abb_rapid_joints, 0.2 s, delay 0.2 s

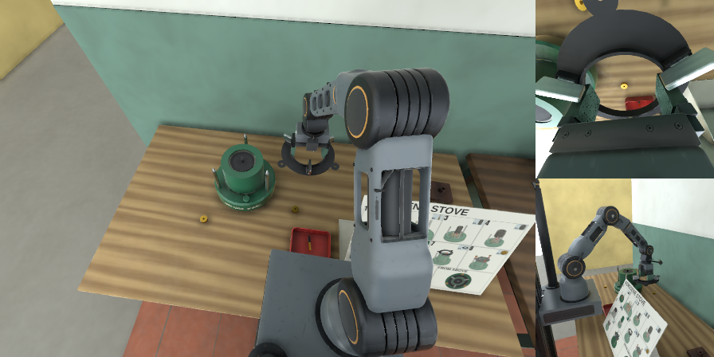R joints -15 38 99 0 43 10, 519 125 187, -1 0 -100, 10 -99 0, 88. Torso joints 587. Base. Head 9 58. Camera 8 177 820, 52 8 -85, 16 -99 0
MoveAbsJ [-15.3,38.0,98.9,-0.2,43.5,9.7], vmax, fine, tool0;
g_MoveTo 87.9;
Set_torso [587.4];
Set_base [0.0,0.0,0.0];
Set_head [9.2,58.4];

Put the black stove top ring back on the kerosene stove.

MoveAbsJ [-25.4,35.2,96.4,0.0,48.9,19.6], vmax, fine, tool0;
g_MoveTo 93.7;
